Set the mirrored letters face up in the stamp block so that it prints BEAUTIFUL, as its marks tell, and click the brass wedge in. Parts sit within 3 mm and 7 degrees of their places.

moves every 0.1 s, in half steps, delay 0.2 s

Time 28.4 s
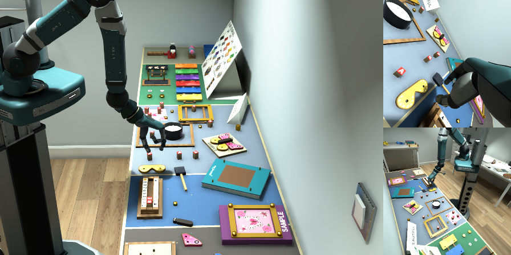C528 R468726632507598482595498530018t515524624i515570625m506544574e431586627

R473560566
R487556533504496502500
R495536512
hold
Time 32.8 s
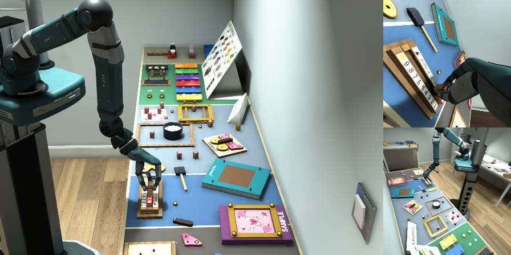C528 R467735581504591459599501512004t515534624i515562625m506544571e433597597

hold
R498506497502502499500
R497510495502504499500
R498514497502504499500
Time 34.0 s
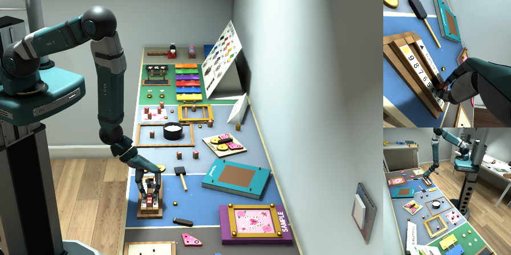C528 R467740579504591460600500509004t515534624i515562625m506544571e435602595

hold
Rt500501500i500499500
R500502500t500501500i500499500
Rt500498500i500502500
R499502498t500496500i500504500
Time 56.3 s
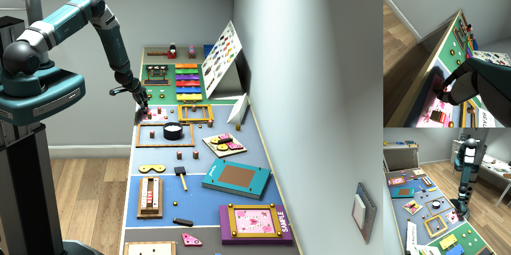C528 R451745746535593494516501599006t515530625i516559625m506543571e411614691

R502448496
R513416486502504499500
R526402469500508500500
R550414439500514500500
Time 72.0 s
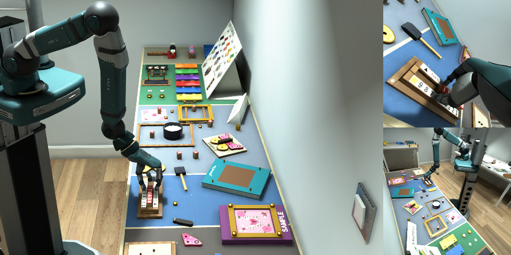C528 R467739591501598479600498493018t515524624i515570625m506544573e436599600

R545436539519514489500
R566452563529520486500
R577476583537524484500t500501500
R580494595541524483500
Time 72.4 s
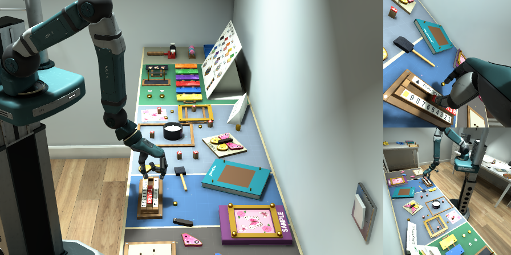C528 R474727596505599488599493486023t515520625i515573625m506544574e431589607

R574500601542524485500
R568502606542522485500
R561502610541520488500
R556506613542518490500
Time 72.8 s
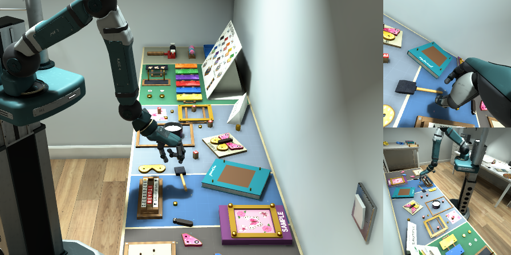C528 R490726616515598514594490468022t515521625i515573625m506544574e435593618

R550514615542518492500
R538534603538514494500
R528554585530512496500
R516560553520506498500
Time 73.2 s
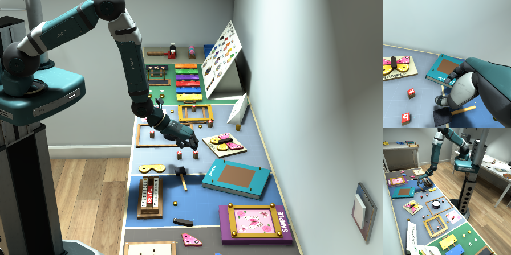C528 R501728639525589539589496454022t515521625i515573625m506544574e440600629

R507552524
R499530505
R498512501501500497500
hold
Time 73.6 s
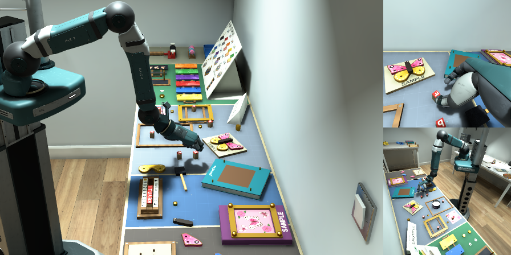C528 R504739649527583548587500450022t515521625i515573625m506544574e445611634

hold
R504510507502500499500t500506500i500495500
R506522515503500498500
R506526515t500506500i500495500
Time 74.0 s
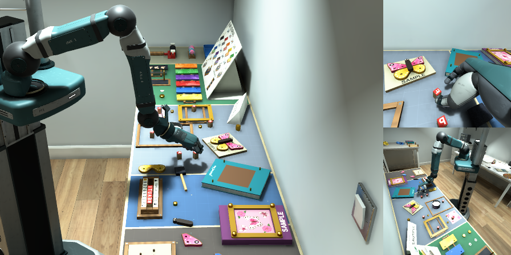C528 R504739649528583548587500450022t515521625i515573625m506544574e445612634

R506520510502500499500t500506500i500495500
R502512503t500505500i500495500
R501504502t500505500i500494500
Rt500505500i500494500
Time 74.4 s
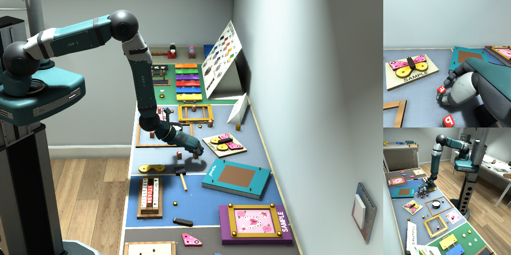C528 R505744652529582550587500450011t515529625i515566626m506544574e446617635

Rt500505500i500494500
R501500502491492505500t500501499i500498499
R504498502479482512500t500502499i500497499m500500499
R505498504467468514500m500500498
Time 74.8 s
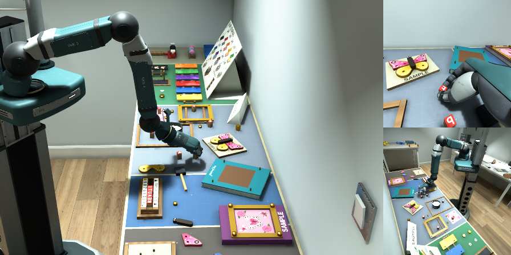C528 R505744652529582550587500451005t515533625i515562626m506544574e446616635

R506498506461458516500i500498499
R506498506457452513500m500500498
R507498508458448510500
R502500508459446505500
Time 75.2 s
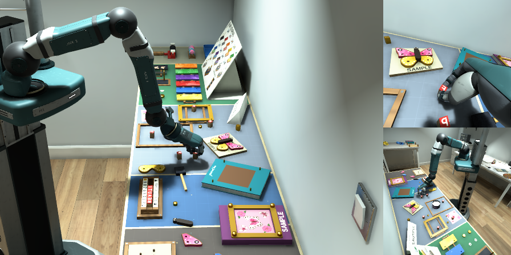C528 R506744653510594533596500472005t515532625i515561625m506544573e445612636

R502500508460446502500
R500500507461446497500
R499500510462444494500
R496502509462444490500
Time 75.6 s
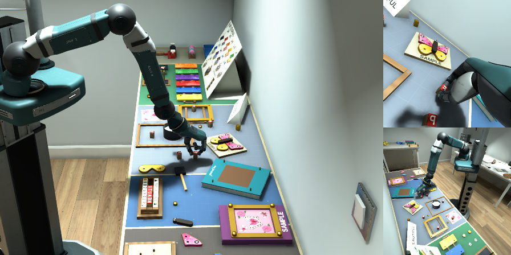C528 R506745653500600505600500510005t515532625i516561625m506544572e444611638

R497502506464448486500
R496502505471458486500
R496502505478468490500
R498502504487482494500
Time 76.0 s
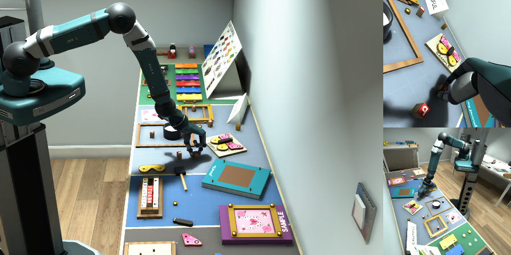C528 R506745653510598481589500546005t515532625i515561625m506544572e444611640

hold
hold
R500476500
R498448497
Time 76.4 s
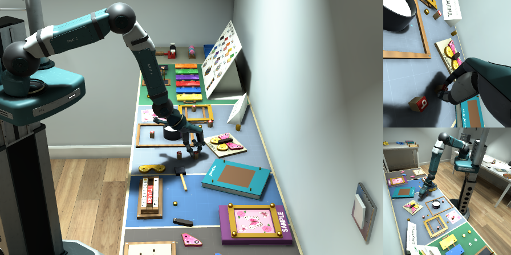C528 R506745654517595475583500555005t515532625i515561625m506544572e444611641

R495416482500502500500
R486402464500506500500
R474414430500514500500
R458440399501520502500
